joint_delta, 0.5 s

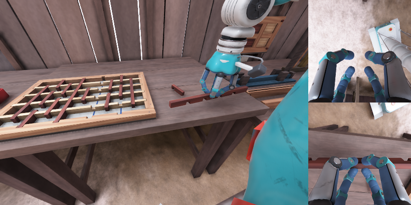R joints 21 102 -52 139 73 -60 32, 236 -413 77, 0 0 -100, 94 34 0, 14, tips 0 -13 122, 14 0 122, 0 14 122, -14 0 123. L joints 81 79 -73 120 -80 85 -7, 388 303 227, -1 0 -100, 41 -91 0, 31, tips 0 22 123, 22 0 123, 0 -22 123, -22 0 123. Torso joints 491. Base. Head -43 38. Camera 139 -59 278, 58 -54 -61, -68 -73 0

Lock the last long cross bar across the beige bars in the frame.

R695238479368517281303486t500523484i468500475m500468474r534500472 L499500500500499499500501t500501499i500500500m500500500r500500500 B500500500
